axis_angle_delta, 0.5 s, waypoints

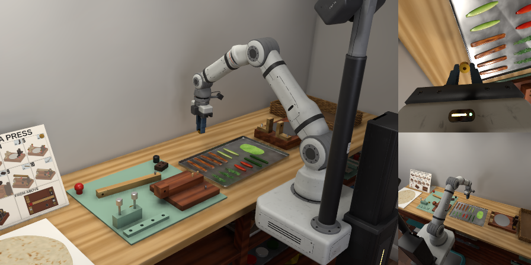R 682 -47 123, 0 0 -100, -97 23 0, 25. Base. Camera -612 1223 890, 66 -64 -40, -69 -73 4

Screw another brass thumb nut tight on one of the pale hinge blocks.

position: -3.2 -19.9 0.3; rotation: 0.00 0.00 1.00 28.5; gripper: 0.0
base: 0.0 0.0 0.0
